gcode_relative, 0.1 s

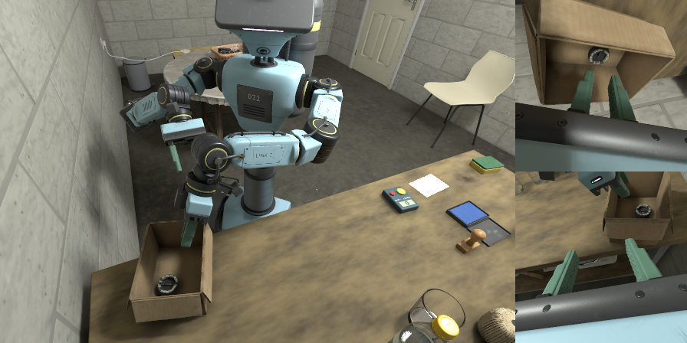R 490 -21 191, 58 59 -57, 71 -70 1, 64. L 664 63 138, 45 -13 -88, 77 55 32, 22. Camera 935 324 648, -71 -25 -66, -37 93 4

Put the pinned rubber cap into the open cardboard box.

T2 G91 G1 X-10.0 Y3.0 Z20.3 A0.0 B0.0 C0.0 S39.5
